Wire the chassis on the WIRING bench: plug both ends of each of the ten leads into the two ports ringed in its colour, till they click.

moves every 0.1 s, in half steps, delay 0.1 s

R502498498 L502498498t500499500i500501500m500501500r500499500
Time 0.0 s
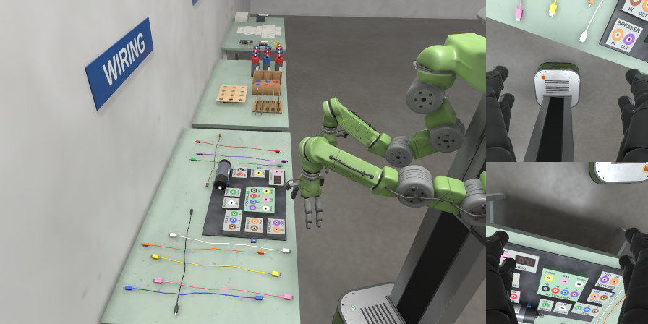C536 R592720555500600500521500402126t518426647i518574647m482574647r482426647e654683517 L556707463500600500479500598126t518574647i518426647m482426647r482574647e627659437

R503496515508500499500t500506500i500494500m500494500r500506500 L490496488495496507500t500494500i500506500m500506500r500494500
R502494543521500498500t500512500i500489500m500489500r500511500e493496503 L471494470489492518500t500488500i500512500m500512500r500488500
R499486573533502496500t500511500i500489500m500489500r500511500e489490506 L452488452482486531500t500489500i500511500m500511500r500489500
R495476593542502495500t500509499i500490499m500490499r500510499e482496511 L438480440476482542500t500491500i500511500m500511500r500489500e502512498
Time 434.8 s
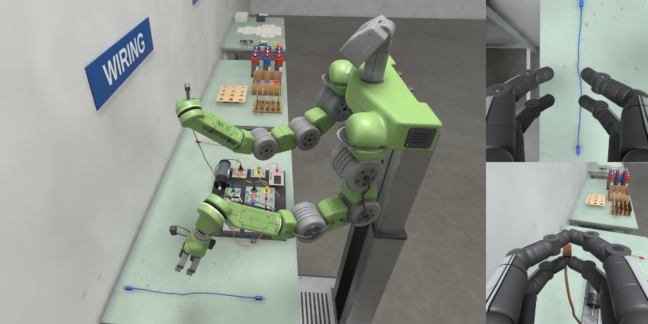C536 R449650550484534592598499517000t518499645i518507646m482508646r482492647e519668513 L456718416460591504510500600030t518523647i518477647m482477647r482523646e551690432

R418498481494482499500
R432500483498484502500
R444498486498486502500
R455498490500488502500
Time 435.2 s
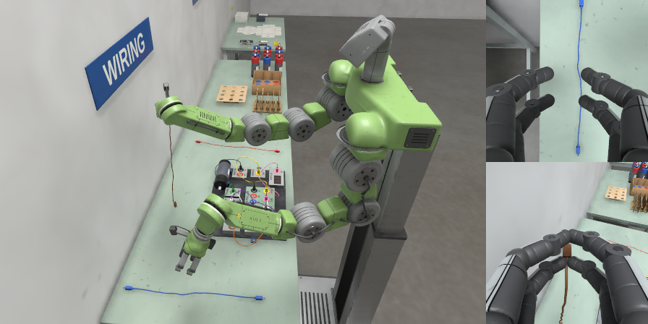C536 R427650544473541587595499530000t518499645i518507646m482507646r482492647e513653512 L456718416460591504510500600030t518523647i518477647m482477647r482523646e551690432

R465498493500490502500
R472500495500492502500
R480498496502494500500
R490498498
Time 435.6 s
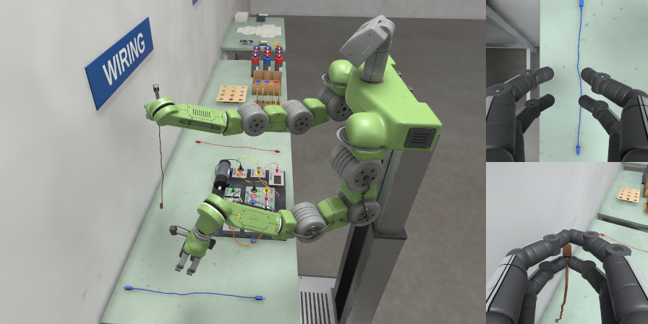C536 R418650542467541585593500536000t518499645i518507646m482507646r482492647e511642512 L456718416460591504510500600030t518523647i518477647m482477647r482523646e551690432

R496498499
R500498500498498502500
hold
hold
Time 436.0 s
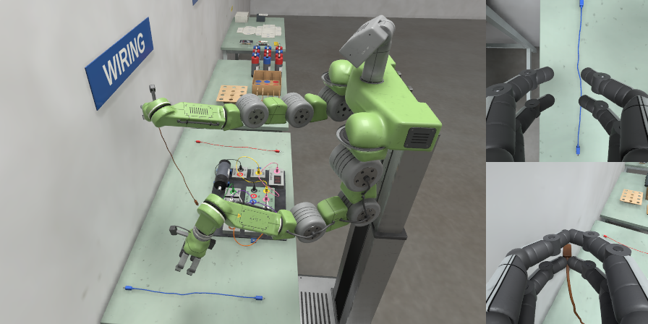C536 R416650541466540585593500537000t518499645i518507646m482507646r482492647e510636512 L456718416460591504510500600030t518523647i518477647m482477647r482523646e551690432

hold
R508500503
hold
hold
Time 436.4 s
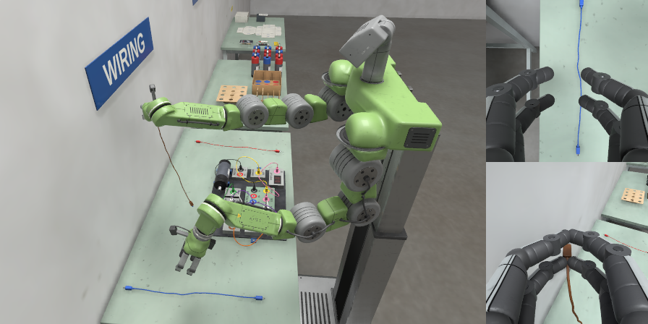C536 R416650541465541585593500538000t518499645i518507646m482507646r482492647e510637512 L456718417460591504510500600030t518523647i518477647m482477647r482523646e551690432

R499530492502492500500
R498562479502486500500
R521578475498488498500
R547572478492494497500
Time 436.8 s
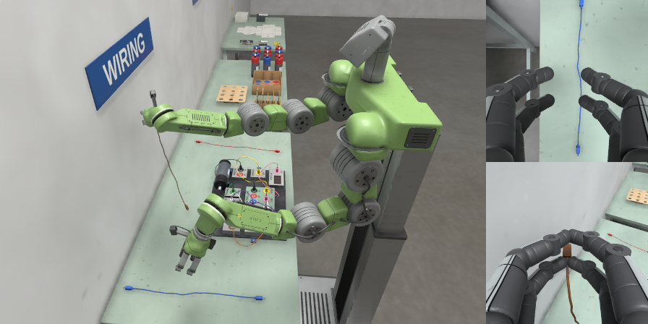C536 R415656539461540583591500542000t518499645i518507646m482507646r482492647e511646511 L457718416460591504510500600030t518523647i518477647m482477647r482523646e551690432

R575568479481498490500
R596560477470500484500
R595548479463504481500
R580534484461506481500
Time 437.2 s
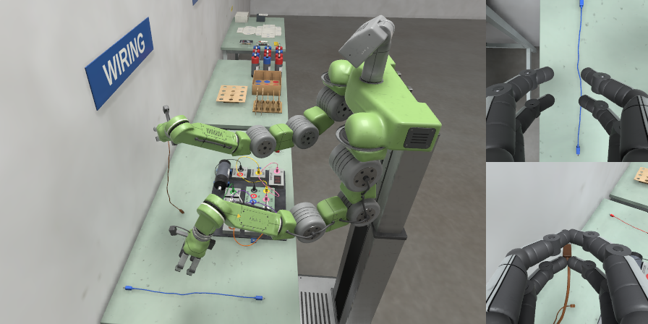C536 R428672533461553575589500546000t518499645i518507646m482507646r482492647e520668511 L456718416460591504510500600030t518523647i518477647m482477647r482523646e551690432

R563526487461510481500
R555524490461512481500e498484520
R550522493459512480500
R550520495459514480500
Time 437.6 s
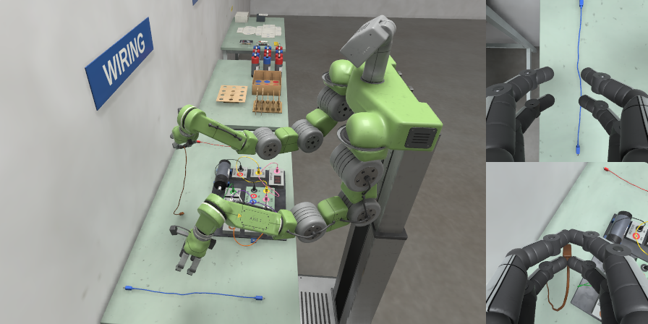C536 R443679529473576559591501541000t518499645i518507646m482507647r482492647e523670514 L457718416460591504510500600030t518523647i518477647m482477647r482523646e551690432

R554522496455520481500
R560526495448526482500
R562528495446530484500
R560532495448532486500
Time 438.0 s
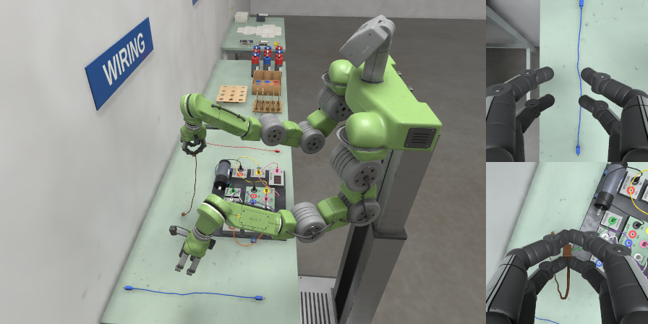C536 R453684526487592537595501531000t518499645i518507646m482507647r482492647e530659523 L456718416460591504510500600030t518523647i518477647m482477647r482523646e551690432

R556534492449536489500
R556536492450538493500
R559538490454540498500
R559538490457542500500e553576532
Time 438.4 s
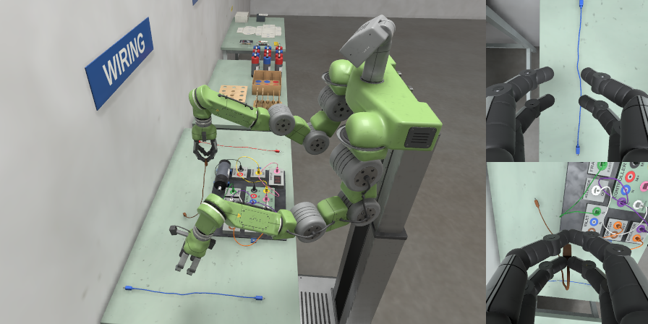C536 R466692523499600498600501504000t518499645i518507646m482508647r482492647e540656532 L456718417460591504510500600030t518523647i518477647m482477647r482523646e551690432

R555536490463542501500
R553538489469542502500
R549536487473542505500
R547536486477542506500
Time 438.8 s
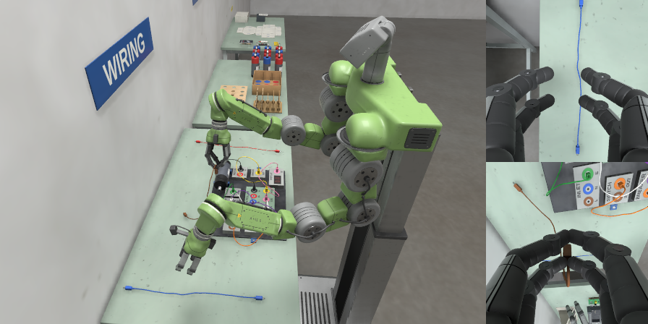C536 R478700520491596473597501474000t518499645i518507646m482508647r482492647e553673538 L457717417460591504510500600030t518523647i518477647m482477647r482523646e551690432

R550540485483544505500
R552542483487548506500
R555544480489552506500
R555546478493556505500
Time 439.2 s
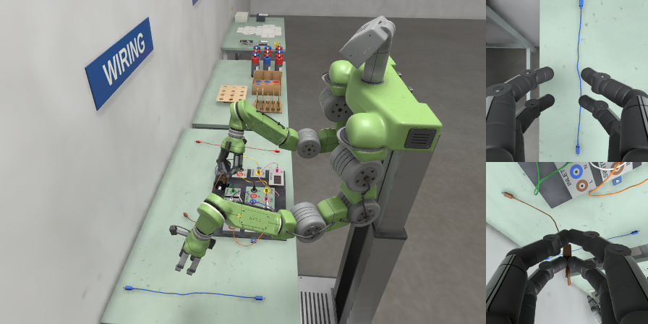C536 R487709516476591466582501443000t518499645i518507646m482508647r482492647e571689538 L456718417460591504510500600030t518523647i518477647m482477647r482523646e551690432

R553546477498560502500
R549542477500560500500
R545542476500560498500
R541542477501560496500
